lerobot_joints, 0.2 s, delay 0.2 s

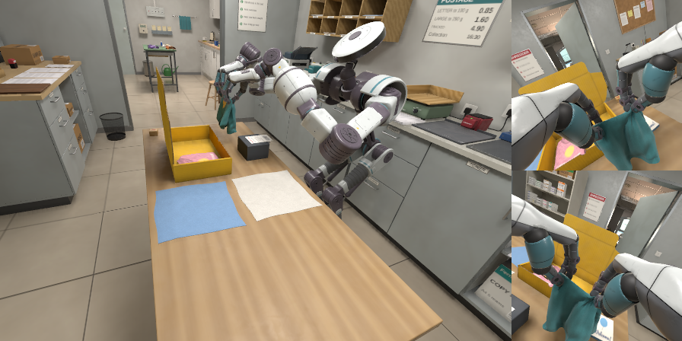R joints 107 48 -47 116 57 -79 51, 784 -143 229, 23 25 -94, 95 13 27, 0, tips 17 56 150, 30 67 154, 5 70 155. L joints 113 29 -56 112 45 -87 63, 788 -42 228, 23 -24 -94, -95 13 -27, 2, tips 23 -48 152, 29 -72 154, 5 -70 154. Torso joints 287. Base. Camera 1143 1017 525, -37 -77 -52, -92 39 7
{"right_j1.pos": 107.3, "right_j2.pos": 48.5, "right_j3.pos": -46.5, "right_j4.pos": 115.9, "right_j5.pos": 57.3, "right_j6.pos": -78.7, "right_j7.pos": 51.1, "right_grip.pos": 0, "right_thumb_x.pos": 16.8, "right_thumb_y.pos": 55.6, "right_thumb_z.pos": 149.7, "right_index_x.pos": 30.2, "right_index_y.pos": 67.0, "right_index_z.pos": 154.4, "right_middle_x.pos": 5.0, "right_middle_y.pos": 69.6, "right_middle_z.pos": 155.0, "left_j1.pos": 113.2, "left_j2.pos": 28.9, "left_j3.pos": -55.6, "left_j4.pos": 111.8, "left_j5.pos": 45.5, "left_j6.pos": -86.8, "left_j7.pos": 62.8, "left_grip.pos": 2, "left_thumb_x.pos": 22.9, "left_thumb_y.pos": -48.3, "left_thumb_z.pos": 152.3, "left_index_x.pos": 29.2, "left_index_y.pos": -71.6, "left_index_z.pos": 154.3, "left_middle_x.pos": 5.3, "left_middle_y.pos": -70.2, "left_middle_z.pos": 153.7, "t1.pos": 287.4, "forward.pos": 0.0, "left.pos": 0.0, "turn_left.pos": 0.0}

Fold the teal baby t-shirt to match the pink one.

{"right_j1.pos": 109.5, "right_j2.pos": 46.4, "right_j3.pos": -46.5, "right_j4.pos": 114.1, "right_j5.pos": 56.5, "right_j6.pos": -79.9, "right_j7.pos": 50.5, "right_grip.pos": 0, "right_thumb_x.pos": 25.2, "right_thumb_y.pos": 82.6, "right_thumb_z.pos": 136.5, "right_index_x.pos": 28.9, "right_index_y.pos": 43.3, "right_index_z.pos": 143.3, "right_middle_x.pos": 6.7, "right_middle_y.pos": 55.0, "right_middle_z.pos": 147.8, "left_j1.pos": 114.6, "left_j2.pos": 29.2, "left_j3.pos": -54.3, "left_j4.pos": 110.2, "left_j5.pos": 46.2, "left_j6.pos": -86.6, "left_j7.pos": 60.8, "left_grip.pos": 0, "left_thumb_x.pos": 23.8, "left_thumb_y.pos": -67.9, "left_thumb_z.pos": 145.0, "left_index_x.pos": 29.0, "left_index_y.pos": -56.9, "left_index_z.pos": 148.6, "left_middle_x.pos": 6.0, "left_middle_y.pos": -64.0, "left_middle_z.pos": 150.8, "t1.pos": 287.5, "forward.pos": 0.1, "left.pos": 0.1, "turn_left.pos": 0.0}
